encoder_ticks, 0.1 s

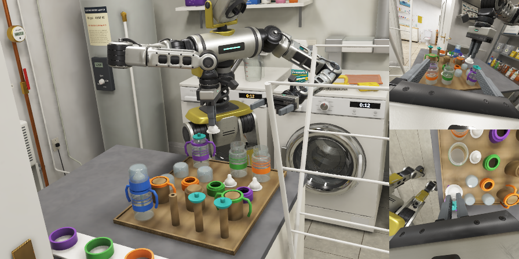R joints 112 60 -110 125 -82 82 12, 357 -224 189, 0 0 -100, 77 -64 0, 12. L joints 38 50 -70 123 -2 3 -127, 377 -17 195, 34 -94 0, -94 -34 0, 110. Torso joints 474. Base. Camera 1519 -789 655, -86 37 -36, 42 91 -8
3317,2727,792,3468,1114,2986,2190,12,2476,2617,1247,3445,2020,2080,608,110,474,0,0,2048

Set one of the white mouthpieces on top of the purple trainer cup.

3349,2786,775,3525,1114,3002,1952,0,2480,2618,1246,3448,2021,2077,609,110,472,0,0,2048
